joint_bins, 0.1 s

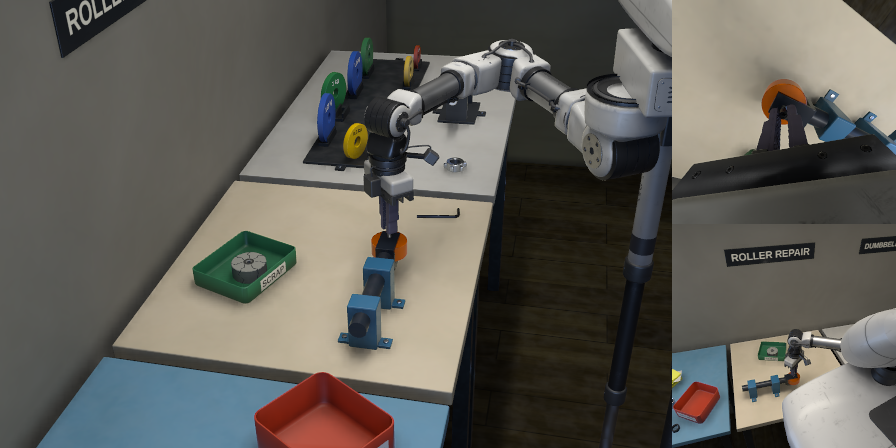R joints 72 94 -87 123 -85 90 -157, 638 -73 114, 0 1 -100, -45 89 1, 11. Torso joints 673. Base. Camera 674 1361 984, 4 -86 -52, -100 -2 -5

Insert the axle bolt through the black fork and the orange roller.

128 128 127 128 127 127 128 0 128 128 128 128
